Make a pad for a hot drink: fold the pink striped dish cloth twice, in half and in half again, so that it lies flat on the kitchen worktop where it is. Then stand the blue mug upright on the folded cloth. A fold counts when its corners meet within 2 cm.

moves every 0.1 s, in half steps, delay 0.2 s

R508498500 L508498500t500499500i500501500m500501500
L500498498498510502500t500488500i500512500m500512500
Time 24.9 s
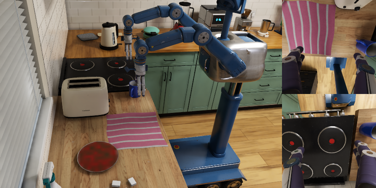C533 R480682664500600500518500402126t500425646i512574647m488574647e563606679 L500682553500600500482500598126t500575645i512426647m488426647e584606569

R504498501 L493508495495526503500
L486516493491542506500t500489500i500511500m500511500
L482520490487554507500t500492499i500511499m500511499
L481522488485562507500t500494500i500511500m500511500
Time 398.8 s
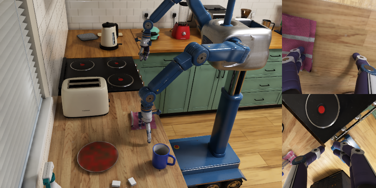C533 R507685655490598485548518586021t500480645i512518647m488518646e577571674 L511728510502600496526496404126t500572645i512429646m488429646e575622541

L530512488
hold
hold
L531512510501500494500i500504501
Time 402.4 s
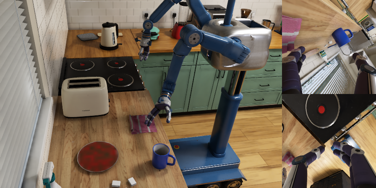C533 R507685655490598485548518586021t500480645i512518647m488518646e578571674 L526708509468538413570448452125t500572645i512430647m488429647e571607565

L517522503503512536500
L517522503507512535500
L517522503509512535500
L516520501509512533500
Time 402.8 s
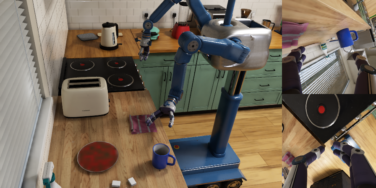C533 R507685655490598485548518586021t500480645i512518647m488518646e577571674 L529713511450526417577469444125t500572645i512430647m488429647e569617559

L515520501509512533500
L511518502508510529500
L510514500507508523500
L508508500503506514500
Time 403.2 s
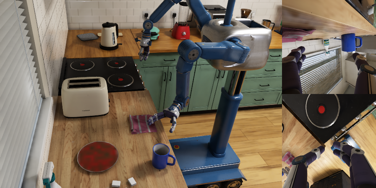C533 R507685655490598485548518586021t500480645i512518647m488518646e577571674 L531718511438518424577492436125t500572645i512430647m488429647e569627553

L506502499501502506500
hold
hold
hold
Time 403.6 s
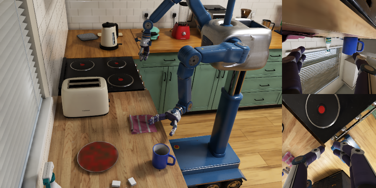C533 R507685655490598485548518586021t500480645i512518647m488518646e577571674 L531719511434514426575500434125t500572645i512430647m488429647e570630551

hold
hold
L506498499
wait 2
L504498499500500498500t500499500
L504492499496498491500t500494500i500509500m500510500
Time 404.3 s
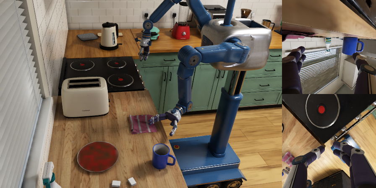C533 R507685655490598485548518586021t500480645i512518647m488518646e578571674 L531719511434515426575500434125t500572645i512430647m488429647e570629551

L504484499494494481500
L502476500492492473500i500504499m500503499
L504472497493492467500t500497500i500502499m500502499
L504470497493492465500
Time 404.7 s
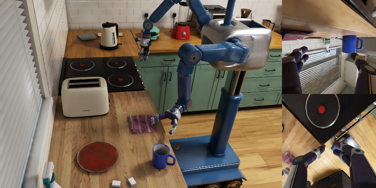C533 R507685655490598485548518586021t500480645i512518647m488518646e578571674 L531718511438519424576491436111t500566646i512438647m488438647e570626552

L504470497492492463500t500497500i500502500
L501468496492494463500t500499500i500502500m500502500
L501466496494494462500t500495501i500505501m500505501
L503464495496494462500t500499500i500502500m500502500
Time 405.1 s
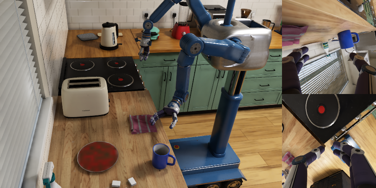C533 R507685655490598485548518586021t500480645i512518647m488518646e577571674 L532712510448529420574468441107t500563646i512439646m488439646e571615555

L503462495496494462500i500499500m500499500
L502458491500494461500
L503456487505494462500
L504454481511492465500
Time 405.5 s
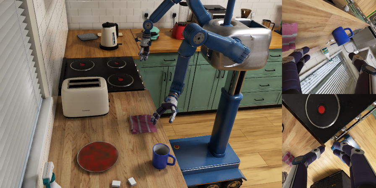C533 R507685655490598485548518586021t500480645i512518647m488518646e577571674 L532705509461540417564447444104t500562646i512441647m488441647e574603558

L505452474516492468500
L504454469525492472500
L506460462530494479500
L508468458534496489500
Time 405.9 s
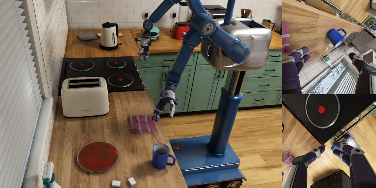C533 R507685655490598485548518586021t500480645i512518647m488518646e577571674 L532696505477556420552438441105t500562646i512439647m488439647e582590556

L509474455536496495500
L511478453538496498500
L513482452537498501500
L515484452537502503500
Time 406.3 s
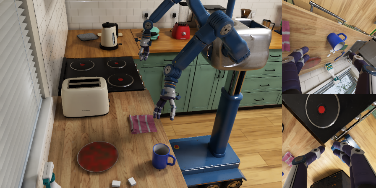C533 R507685655490598485548518586021t500480645i512518647m488518646e577571674 L532690498483576437550452428105t500562646i512439647m488439647e597583541

L517488452536504505500
L517490445534508507500
L517492441532512508500
L515492436525522503500
